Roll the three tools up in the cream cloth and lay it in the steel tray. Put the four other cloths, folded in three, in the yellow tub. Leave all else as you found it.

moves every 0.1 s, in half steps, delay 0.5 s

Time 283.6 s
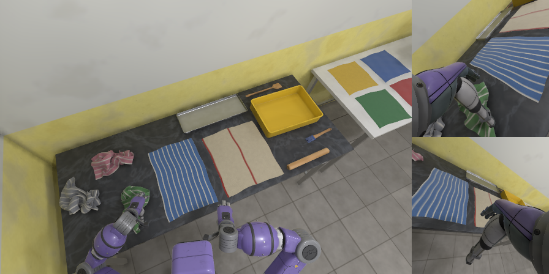C561 R512771291500600500504500600096t515488623i521606624m504606625r487607622e586735260 L416795308500600500496500400096t515512623i521394624m504394625r488393622e369788240

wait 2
B501498501
B503496501
B505494502
B506491503
B507489504
B508487504
B509486505
B511484506
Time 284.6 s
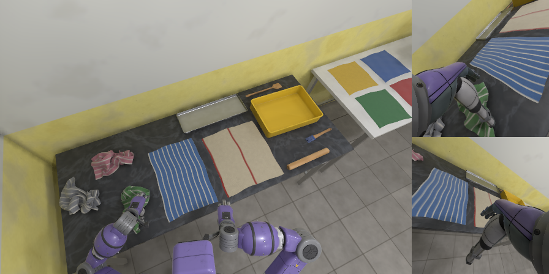C561 R513771292500600500504500600096t515488623i521606624m504606625r487607622e587735261 L417795308500600500496500400096t515512623i521394624m504394625r488393622e370788241

B513482506
B514480506
B515479507
B515477508
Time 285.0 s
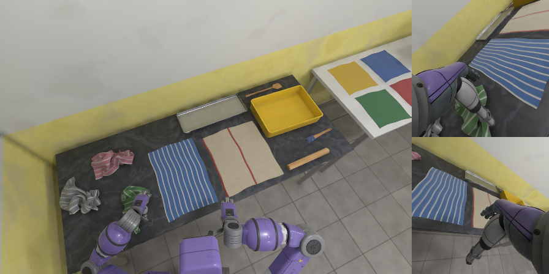C561 R517771296500600500503500600096t515488623i521606624m504606625r487607622e591735266 L421795311500600500497500400096t515512623i521394624m504394625r488393622e375788242

B517475509
B518473509
B520471510
B521470510
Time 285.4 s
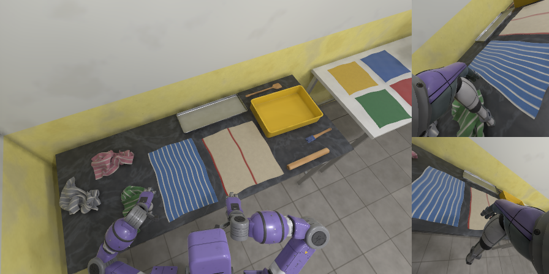C561 R524771302500600500501500600096t515488623i521606624m504606625r487607622e598735273 L427795315500600500499500400096t515512623i521394624m504394625r488393622e383788246

B521470511
B522468511
B523466512
B524465512
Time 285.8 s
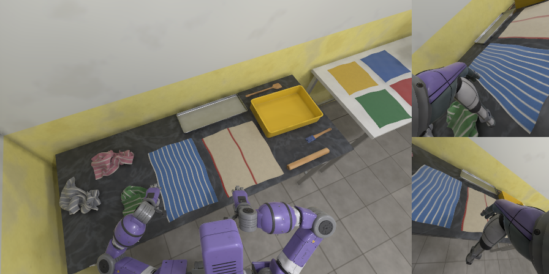C561 R532771310500600500498500600096t515488623i521606624m504606625r487607622e608735284 L436795321500600500502500400096t515512623i521394624m504394625r488393622e393788250

B525464512
B526463513
B526463513
B526462513
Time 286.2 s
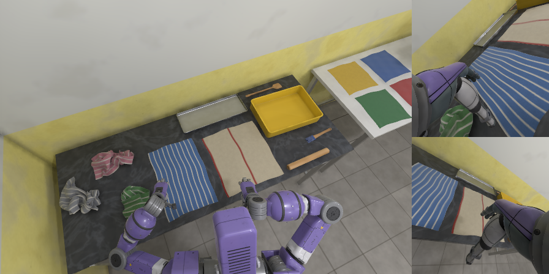C561 R542771320500600500495500600096t515488623i521606624m504606625r487607622e619735297 L445795328500600500505500400096t515512623i521394624m504394625r488393622e405788256

B527461513
B528460514
B528459514
B527459514
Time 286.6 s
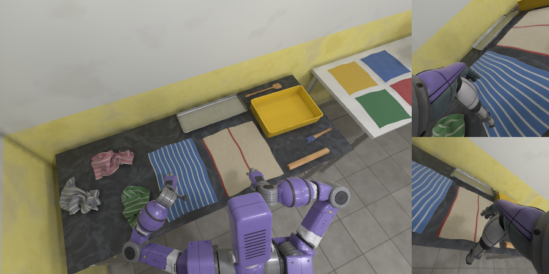C561 R553771333500600500491500600096t515488623i521606624m504606625r487607622e631735312 L456795336500600500509500400096t515512623i521394624m504394625r488393622e418788263

B528459514
B528459514
B528460514
B529459514
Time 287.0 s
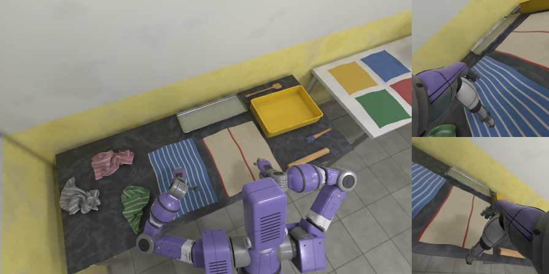C561 R565771347500600500487500599096t515488623i521606624m504606625r487607622e643735329 L468795346500600500513500401096t515512623i521394624m504394625r488393622e433788271

B528460514
B528459514
B527460513
B527461513
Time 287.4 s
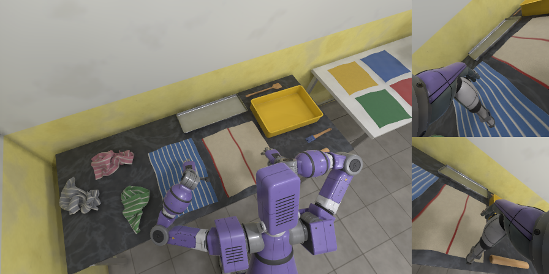C561 R576771361500600500483500598096t515488623i521606624m504606625r487607622e655735347 L479795357500600500517500402096t515512623i521394624m504394625r488393622e448788281

B528460514
B527462513
B526462513
B525463513
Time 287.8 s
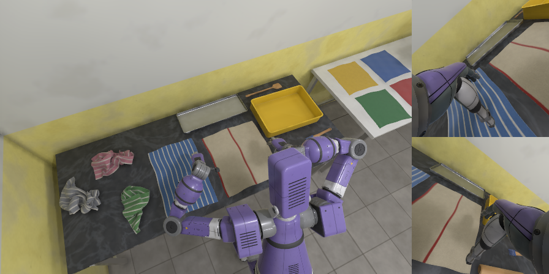C561 R587771376500600500479500598096t515488623i521606624m504606625r487607622e666735365 L490795368500600500521500402096t515512623i521394624m504394625r488393622e462788290

B525464513
B525465512
B524466511
B522468511
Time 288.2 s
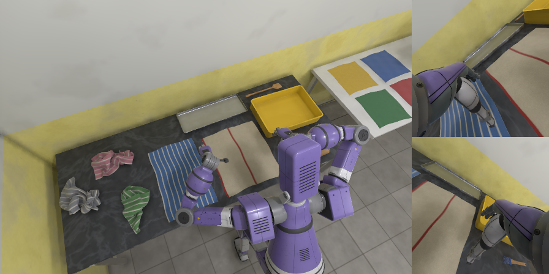C561 R597771391500600500475500597096t515488623i521606624m504606625r487607622e676735383 L500795379500600500525500403096t515512623i521394624m504394625r488393622e475788300

B521469511
B521469511
B519471510
B518473509
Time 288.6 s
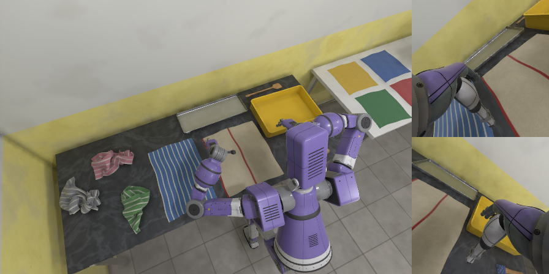C561 R605771405500600500471500596096t515488623i521606624m504606625r487607622e684735400 L509795389500600500529500404096t515512623i521394624m504394625r488393622e486788310

B517475508
B517476508
B515478508
B514480507
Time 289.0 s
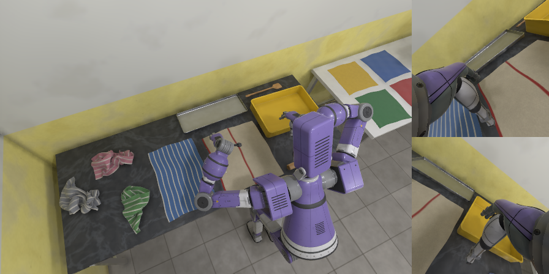C561 R611771417500600500468500595096t515488623i521606624m504606625r487607622e691735414 L516795398500600500532500405096t515512623i521394624m504394625r488393622e496788318

B513481506
B511484505
B510485505
B509487505
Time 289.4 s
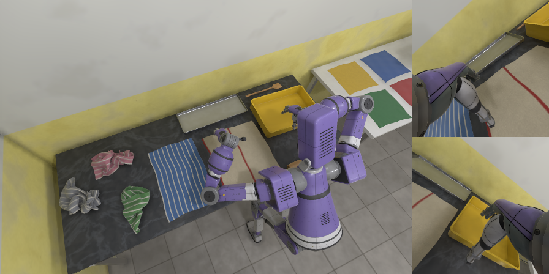C561 R616771427500600500466500594096t515488623i521606624m504606625r487607622e696735426 L521795406500600500534500406096t515512623i521394624m504394625r488393622e503788325

B507489504
B506491503
B504494502
B503496502
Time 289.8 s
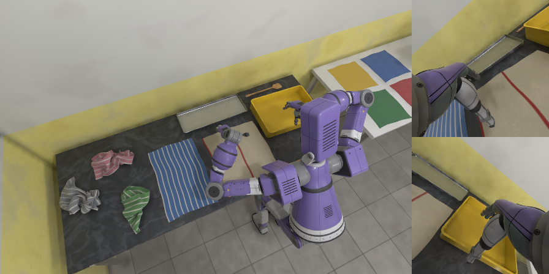C561 R620771433500600500464500593096t515488623i521606624m504606625r487607622e700735434 L525795411500600500536500407096t515512623i521394624m504394625r488393622e509788330

hold
hold
hold
R496500518t500502501i500498501m500498500r500498500
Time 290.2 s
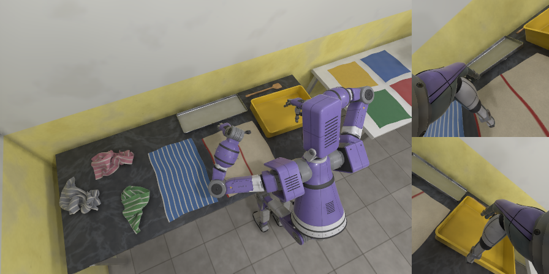C561 R621771437500600500464500593096t515488623i521606624m504606625r487607622e701735439 L527795414500600500537500407096t515512623i521394624m504394625r488393622e511788332

R495502538t500507501i500493501m500492500r500492500
R491504561t500511501i500489501m500488500r500488500
R488504576t500512500i500487500m500488500r500488500
R486508586t500512500i500489500m500488500r500488500
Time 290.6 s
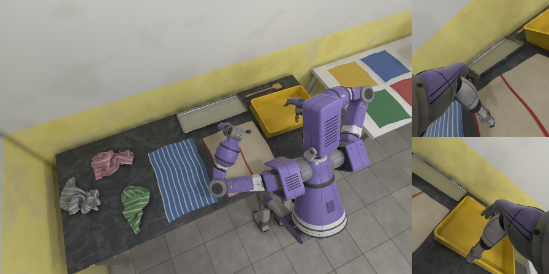C561 R621771437500600500463500593096t515488623i521606624m504606625r487607622e701735439 L527795414500600500537500407096t515512623i521394624m504394625r488393622e512788333

R486512593t500512500i500489500m500488500r500488500
R485516595t500514500i500488500m500488500r500488500e495518509
R485522595t500513500i500489500m500488500r500488500e490518509
R485524595t500510500i500490500m500489500r500490500e485522512
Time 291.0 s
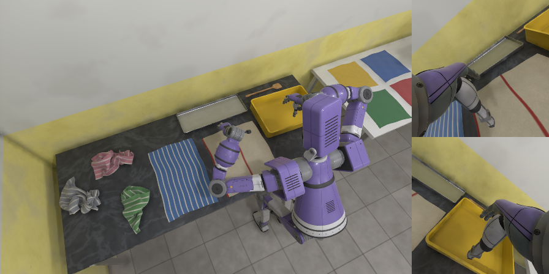C561 R620772449500600500463501593080t515499624i521593626m504595625r488595622e702739441 L527795414500600500537500407096t515512623i521394624m504394625r488393622e512788333

R484528592t500507499i500495499m500497499r500495500e481522512
R484530592t500498500i500498500m500499500e474518512
R482532591502498501500t500498500r500499500
R483534589t501512498i500492499m500495499
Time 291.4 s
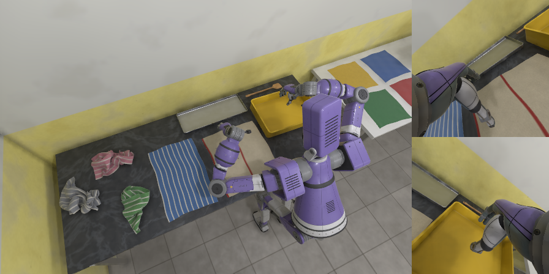C561 R617775469500600499463501593048t515515624i521578626m504579625r488579622e700743443 L527795414500600500537500407096t515512623i521394624m504394625r488393622e512788333

R483540589t500501500i500499500m500498500
R484544586t500505500i500497500m500498500
R483550583t499496501i500503501m500501501
R484556575i500502500
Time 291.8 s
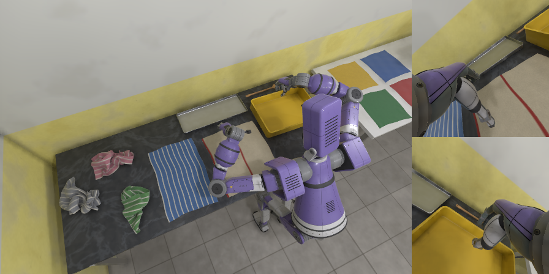C561 R614781489500600499463501593041t515518624i521574625m504575625r488574622e694748446 L527795414500600500537500407096t515512623i521394624m504394625r488393622e512788333

R484564569
R485572565
R485574559t500499500
R488572551
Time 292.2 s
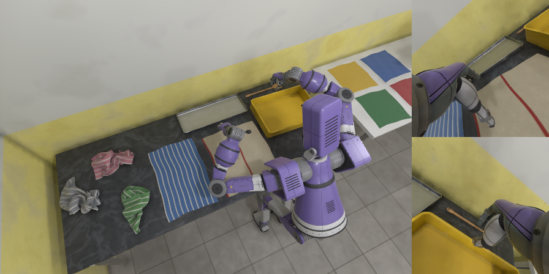C561 R611791507501600499462501593032t515524624i521570625m504572625r488573622e685753449 L527795414500600500537500407096t515512623i521394624m504394625r488393622e512788333

R490562541
R491548531
R493534521
R496516511
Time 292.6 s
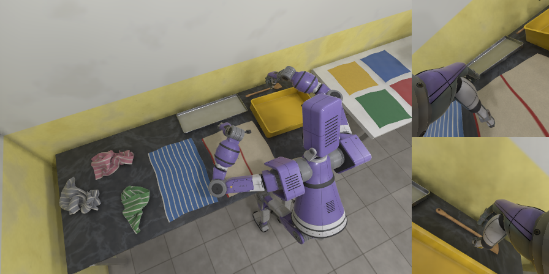C561 R608805521500600499462501593036t515522624i521572625m504573626r488573622e674761450 L527795414500600500537500407096t515512623i521394624m504394625r488393622e512788333

R499506504
hold
hold
R498514499
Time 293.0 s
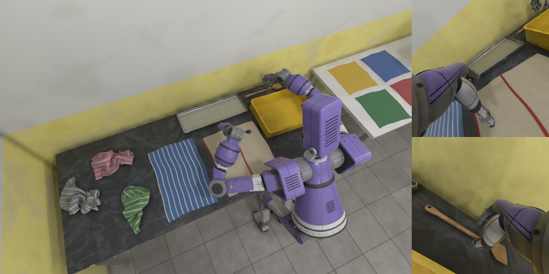C561 R607816528500600499462501593036t515521624i521572625m504573626r488573622e665767449 L527795414500600500537500407096t515512623i521394624m504394625r488393622e512788333

R498528499
R500536500
R500532500
R498520499
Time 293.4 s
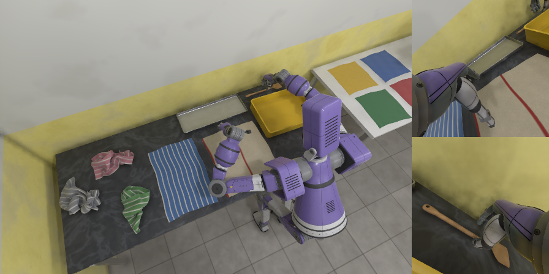C561 R606817529500600500462500593036t515521624i521572625m504573626r488573622e665768449 L527795414500600500537500407096t515512623i521394624m504394625r488393622e512788333

hold
hold
hold
R500500500
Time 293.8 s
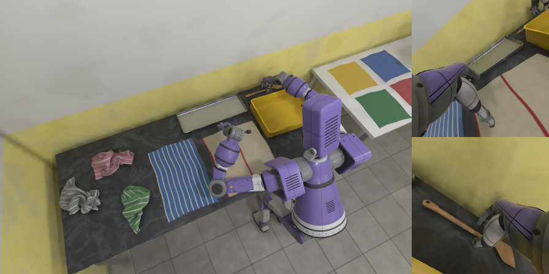C561 R606823529500600500462500593036t515521624i521572625m504573626r488573622e664771449 L527795414500600500537500407096t515512623i521394624m504394625r488393622e512788333

R500504500
R502506501
R502508501
R500508500
R500508500
R500508500
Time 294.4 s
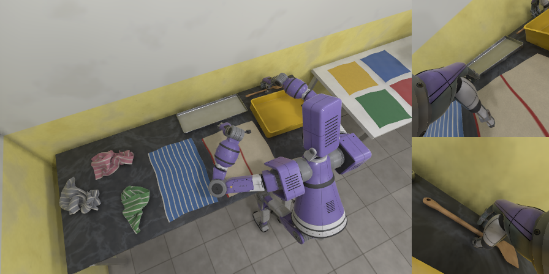C561 R606824529500600500462500593036t515521624i521572625m504573626r488573622e664772449 L527795414500600500537500407096t515512623i521394624m504394625r488393622e512788333

R500508500
R500500500
hold
hold
